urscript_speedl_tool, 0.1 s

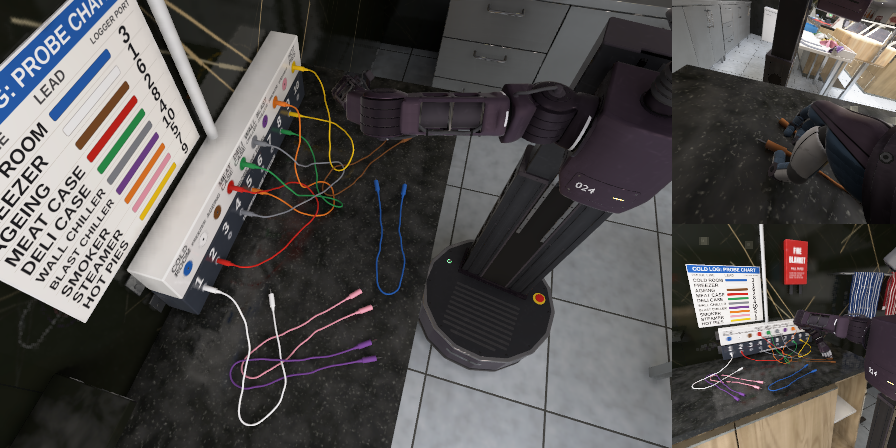R 135 883 818, 25 91 34, 81 0 -58, 13, tips 14 22 90, 14 57 92, 5 36 62, -8 34 56, -18 33 51. Base. Camera 903, -3 87 50, 100 3 0

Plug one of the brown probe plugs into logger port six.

speedl(in_tool([-0.020, 0.004, 0.033, 0.00, -0.03, 0.05]), a=5)
rq_move(214)
set_thumb([0.000, 0.000, 0.000])
set_index([0.000, 0.000, 0.000])
set_middle([0.000, 0.000, 0.000])
set_ring([0.000, 0.000, 0.000])
set_little([0.000, 0.000, 0.000])
set_base([0.000, 0.000, 0.00])
